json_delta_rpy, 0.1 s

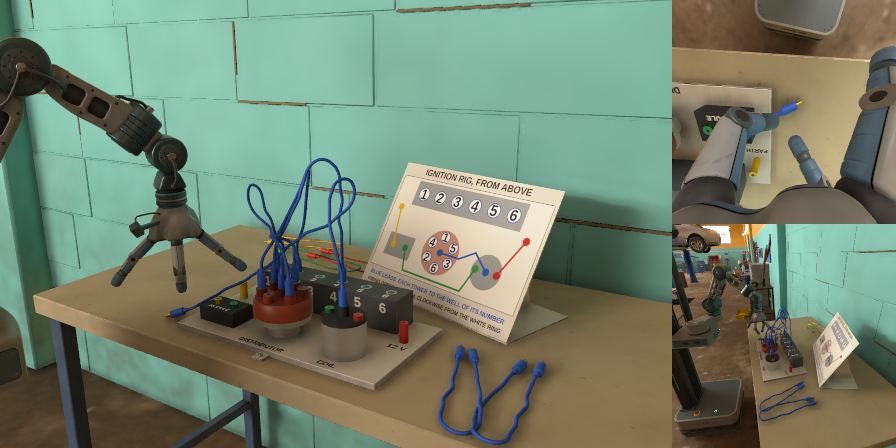R 507 1 69, 2 -2 -100, 56 83 0, 25, tips 0 -22 157, 124 0 138, 0 22 157, -124 0 138. Base. Camera -203 -1076 529, 71 65 -27, 67 -74 -2

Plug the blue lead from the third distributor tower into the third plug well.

{"arm": {"position": {"x": -1.0, "y": 0.4, "z": -3.1}}}
